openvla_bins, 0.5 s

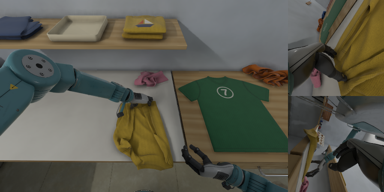R 170 202 501, -51 -52 68, -80 1 -60, 30, tips 15 24 125, 21 70 125, 4 70 125. L -18 53 724, -4 40 92, -97 21 -13, 82, tips 14 1 125, 21 -96 126, 4 -96 126. Base. Head 0 50. Camera 604, 0 -65 -76

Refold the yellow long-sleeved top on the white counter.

129 108 121 73 129 135 81 128 128 128 128 128 128 128 128 128 128 128 128 128 128 128 218 128 128 128 128 128 128 128 128 128 128 128 128 128 128
